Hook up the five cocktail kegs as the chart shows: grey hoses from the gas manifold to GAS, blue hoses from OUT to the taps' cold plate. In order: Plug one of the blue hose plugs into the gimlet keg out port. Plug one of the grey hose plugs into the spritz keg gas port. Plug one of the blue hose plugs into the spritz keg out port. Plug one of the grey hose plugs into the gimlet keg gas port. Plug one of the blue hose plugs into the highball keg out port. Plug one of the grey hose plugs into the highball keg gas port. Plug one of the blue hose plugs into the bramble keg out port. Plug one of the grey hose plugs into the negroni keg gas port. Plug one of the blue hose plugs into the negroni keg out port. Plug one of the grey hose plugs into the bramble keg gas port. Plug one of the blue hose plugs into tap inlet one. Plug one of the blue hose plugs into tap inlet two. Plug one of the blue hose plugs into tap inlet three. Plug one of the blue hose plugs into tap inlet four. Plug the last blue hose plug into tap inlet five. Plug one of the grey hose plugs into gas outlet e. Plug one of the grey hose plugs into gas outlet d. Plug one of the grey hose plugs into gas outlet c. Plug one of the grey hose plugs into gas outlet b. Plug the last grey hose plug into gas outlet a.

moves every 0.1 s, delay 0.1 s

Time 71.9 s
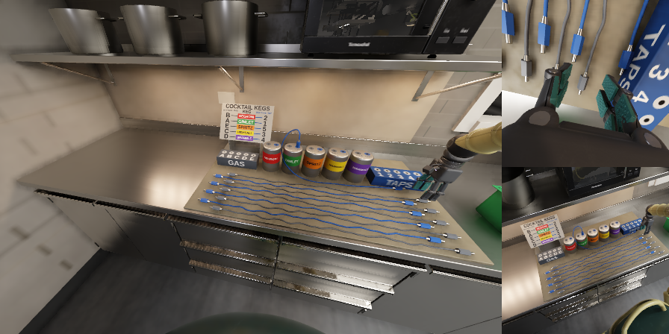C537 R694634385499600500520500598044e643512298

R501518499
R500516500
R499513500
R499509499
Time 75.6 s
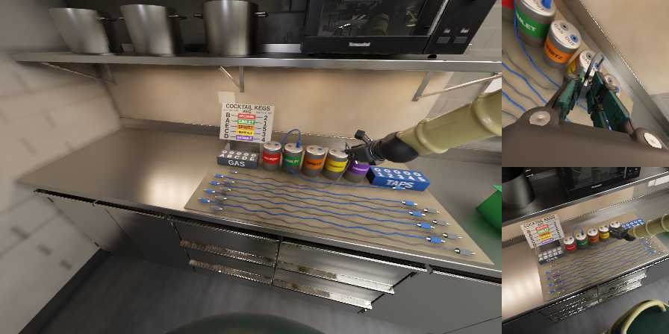C537 R601590398505553584592465516018e619474269

R451488513517501510500
R454490516517499511500e531532524
R459492518517498511500e529536529
R466495523516498511500
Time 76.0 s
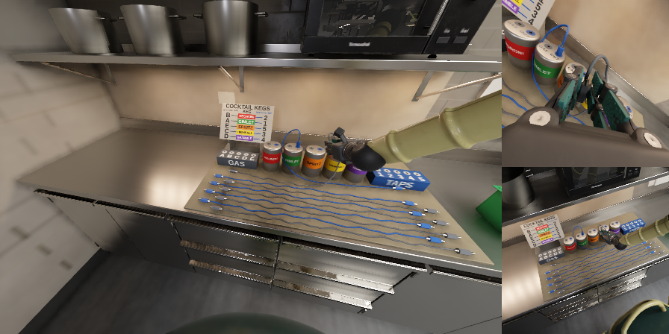C537 R580585404501532595597477507018e629485279

R475497528516497512500
R488502536516496512500e532554535
R500508543514496512500e529557535
R509514544511496509500e524553530
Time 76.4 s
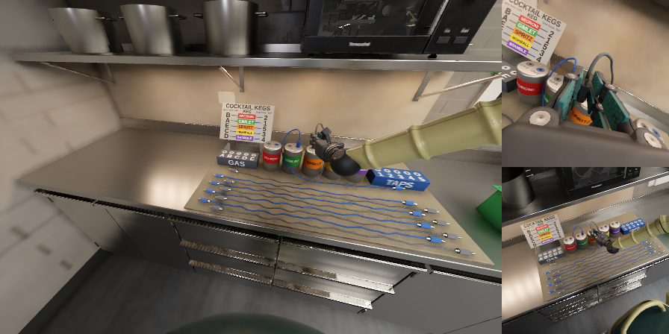C537 R571585417494511599599492507018e639505294

R516517540508497506500e517544524
R517517532505498503500
R515515525503498501500
R512513518501499500500
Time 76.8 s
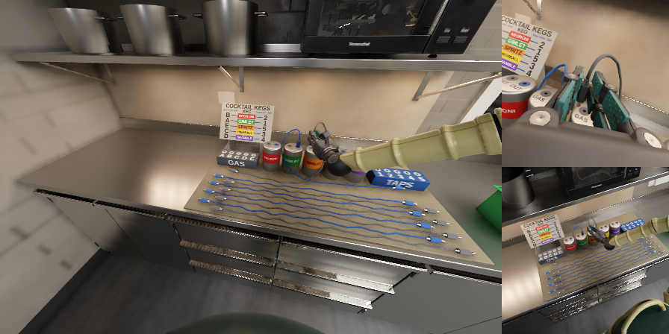C537 R576591433490500600600500510018e644520302

R509511512
R505506506
R501502502
hold
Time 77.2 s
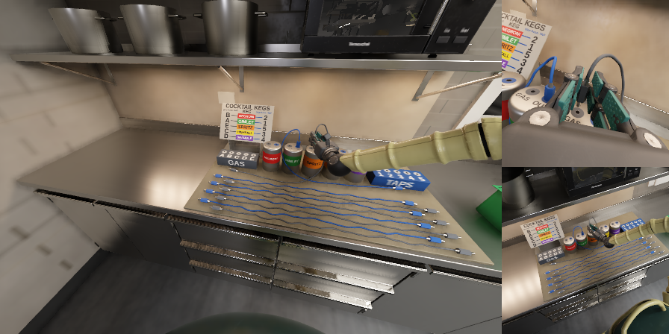C537 R580595437490500599599500510018e645523304

hold
hold
R501505502
R502510503
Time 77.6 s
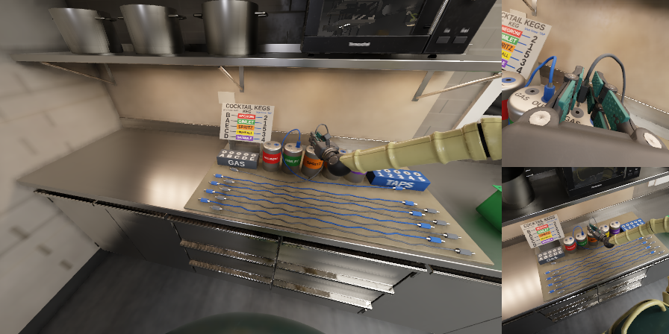C537 R580596438490500599599500510018e645523305

R502510502
R501507501
R500505500
R499505499
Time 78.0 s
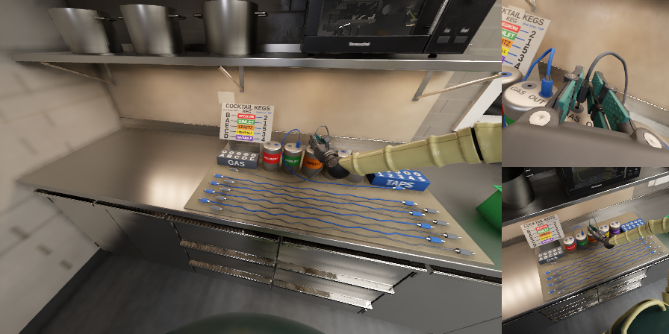C537 R580599438490500599599500510018e645526306

R499506500
R499508500e498503504
R500510500e497503505
R501512499
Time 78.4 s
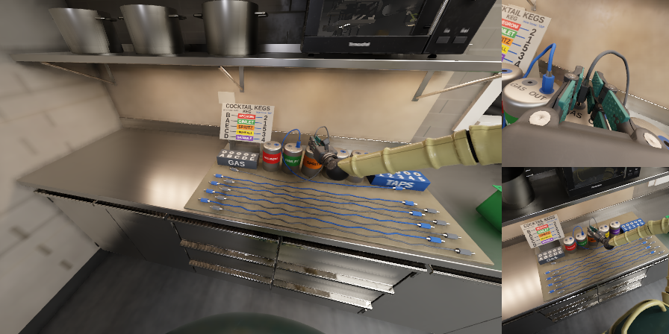C537 R580602438490499599599500510018e645527308

R501513499
R501514499
R501514500
hold
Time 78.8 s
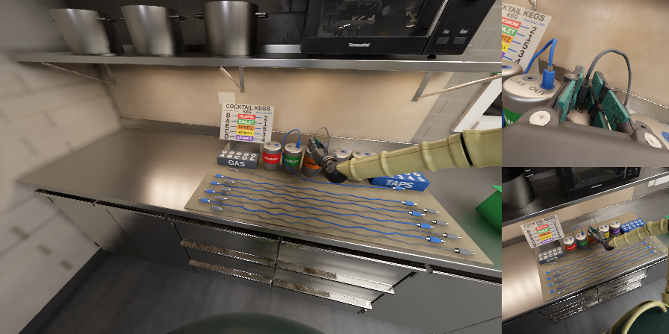C537 R580604438490497599599500510018e645530309

R501509500
hold
R501508500
R501505500
R500501500
R500498500
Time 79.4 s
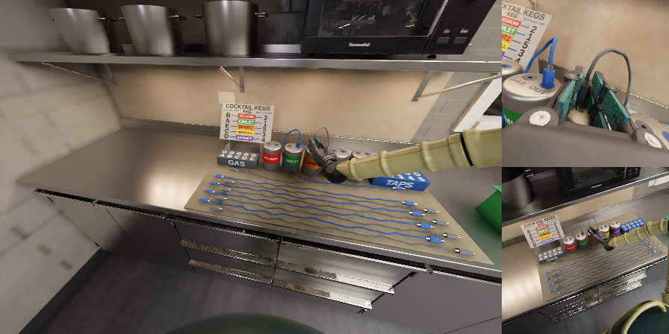C537 R580604438490498599599500510018e645529308

R500497500
hold
hold
R500497499500500500511
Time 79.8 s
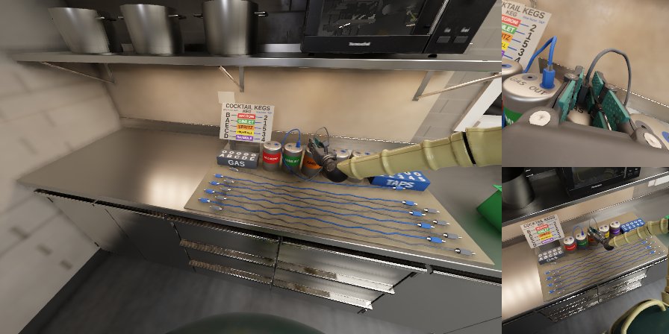C537 R580604438489500599599500511018e645528308

hold
hold
hold
R500499494
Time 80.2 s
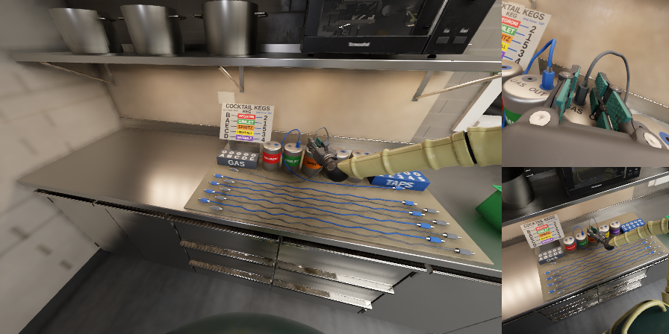C537 R580603438490500599599500510029e645528307

R501493483499501501500
R501486471496502504500e509482477
R499479462491503507500e508470467
R497477460488504508500e504465464
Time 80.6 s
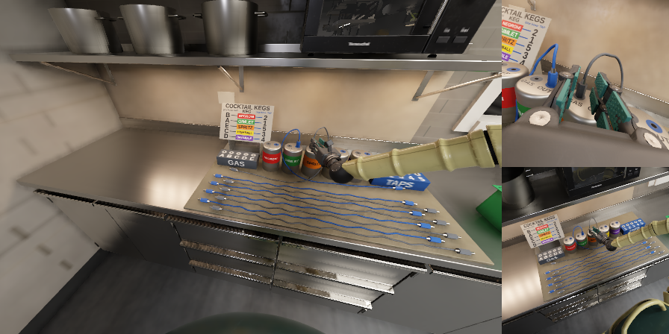C537 R581598427492506599599506508029e648521298

R494479463486505510500e498463467
R491485468485506511500e491462473
R487489471485507511500e484463479
R484493472486508511500e479464484
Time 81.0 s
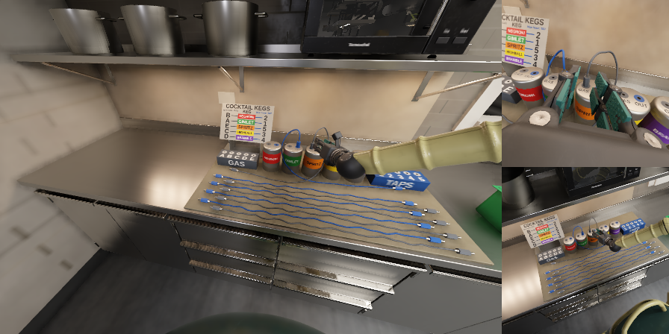C537 R578591412498525597597522496029e646506286

R481496473486508511500e474464489
R476500475486508510500e469465495
R472503478486509510500
R467505481485510510500
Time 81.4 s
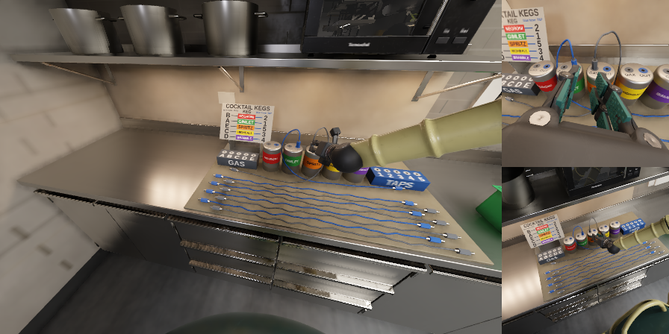C537 R569591401504544590591535479029e635492283

R464505485486510510500
R460506489487510510507
R456507493487511509500
R454507497487512509500e444479519
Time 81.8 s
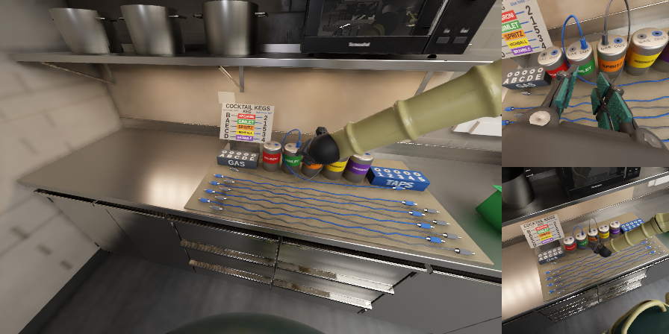C537 R552593396509561579581542458036e616482288

R451507499487512509500
R449507502488512509500
R449508505488512508500
R448509509488513508500
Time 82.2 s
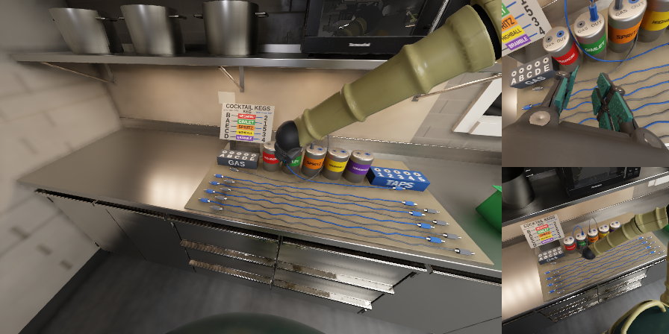C537 R531596397513575564566542437036e594478298

R447509511489513508500
R448510512490513508500
R451511513490514508500
R453512515490514509500
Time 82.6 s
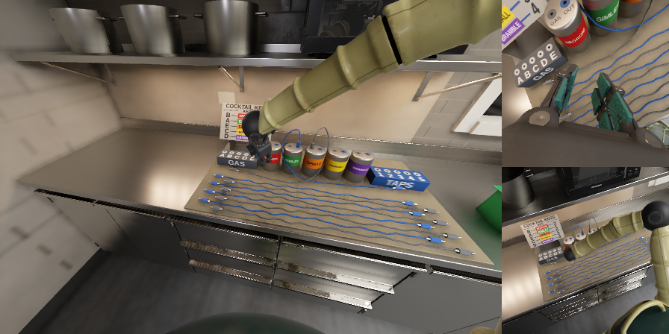C537 R508601401516586548546537419036e578485312

R453513517491514509500
R455514519491514508500
R457516519491514508500
R459518520491514508500
